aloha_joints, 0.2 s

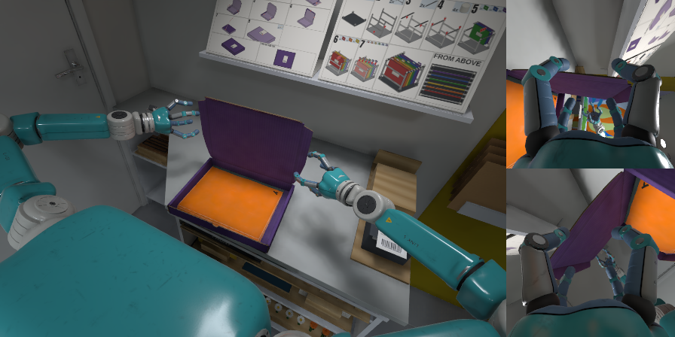R joints 98 84 -89 118 -42 5 53, 538 -155 196, 54 79 -27, -82 57 1, 80, tips 0 -46 123, 46 0 123, 0 47 124, -47 0 123. L joints 65 96 -55 125 10 -11 -46, 549 266 229, 81 -57 -11, 46 52 72, 79, tips 0 46 123, 46 0 123, 0 -46 123, -47 0 123. Torso joints 272. Base. Camera -29 -230 678, 68 31 -67, 46 -89 6
[1.130, 1.683, -0.956, 2.177, 0.181, -0.185, -0.802, 0.63, 0.000, 0.046, 0.123, 0.046, 0.000, 0.123, 0.000, -0.046, 0.123, -0.047, 0.000, 0.123, 1.710, 1.464, -1.557, 2.066, -0.732, 0.080, 0.931, 0.63, 0.000, -0.046, 0.123, 0.046, 0.000, 0.123, 0.000, 0.047, 0.124, -0.047, 0.000, 0.123, 0.272, 0.000, 0.000, 0.000]

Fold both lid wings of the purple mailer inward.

[0.835, 1.544, -0.659, 2.093, -0.078, -0.126, -0.704, 0.63, 0.000, 0.047, 0.123, 0.047, 0.000, 0.123, 0.000, -0.047, 0.123, -0.047, 0.000, 0.123, 1.622, 1.445, -1.465, 2.043, -0.662, 0.058, 0.939, 0.63, 0.000, -0.047, 0.123, 0.047, 0.000, 0.123, 0.000, 0.047, 0.124, -0.047, 0.000, 0.123, 0.272, 0.000, 0.000, 0.000]
